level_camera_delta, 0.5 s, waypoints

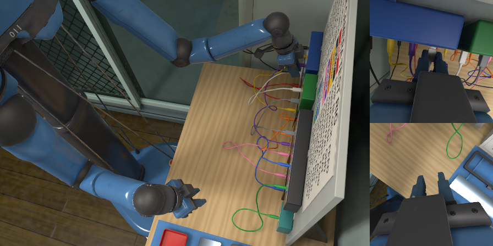R -109 912 238, 42 88 23, 49 0 -87, 28. L 242 914 665, 36 93 -11, -28 0 -96, 15. Base. Camera 1156, -14 87 47, 99 16 0

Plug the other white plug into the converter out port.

R501500500500500500500 L516498496500500499485
